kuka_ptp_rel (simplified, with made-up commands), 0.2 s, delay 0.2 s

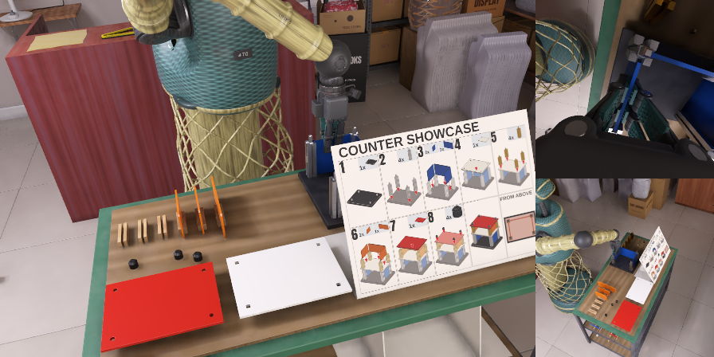R joints 123 9 51 116 -69 -50 6, 576 93 889, 1 0 -100, 99 -16 1, 3. Torso joints 612. Camera 1474 -425 1491, -78 29 -56, 39 92 -8

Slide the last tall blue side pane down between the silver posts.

PTP_REL {A1 -0.02, A2 0.02, A3 0.04, A4 -0.02, A5 0.04, A6 -0.04, A7 -0.05}
GRIP(21.2)
